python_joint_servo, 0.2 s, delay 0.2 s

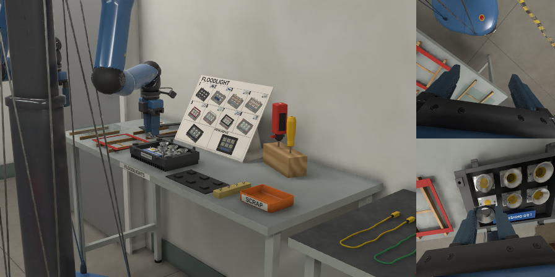R joints -3 -28 122 0 -93 -147, 259 -209 102, 1 0 -100, -50 -87 0, 36. L joints -3 -29 137 0 -108 3, 249 205 183, 0 1 -100, 0 100 1, 94. Torso joints 816. Base. Camera -1389 -1031 557, 91 33 -26, 34 -94 0
right.servo_j([-0.057, -0.491, 2.123, -0.004, -1.629, -2.560])
right.gripper.move(0.036)
left.servo_j([-0.047, -0.505, 2.383, -0.003, -1.878, 0.045])
left.gripper.move(0.094)
torso.move(0.816)
base.move(0.000, 0.000, 0.000)

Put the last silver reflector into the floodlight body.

right.servo_j([-0.047, -0.496, 2.126, -0.003, -1.627, -2.570])
right.gripper.move(0.027)
left.servo_j([-0.060, -0.511, 2.389, -0.004, -1.876, 0.058])
base.move(-0.001, 0.000, -0.006)
